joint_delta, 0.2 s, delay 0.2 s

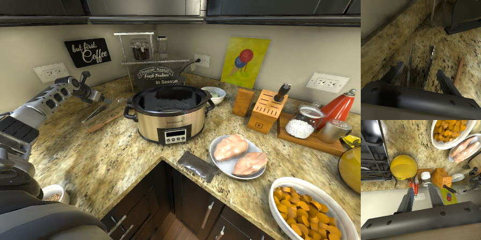R joints 34 124 -22 130 114 -40 10, 389 -340 285, 68 19 -71, -27 96 0, 36. L joints 26 69 -6 52 73 -50 151, 481 728 79, 65 27 -71, 21 -96 -17, 85. Torso joints 466. Base. Head 28 38. Camera 116 40 437, 70 37 -62, 47 -88 0

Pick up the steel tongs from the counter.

L501453503431504547439500 B500500500
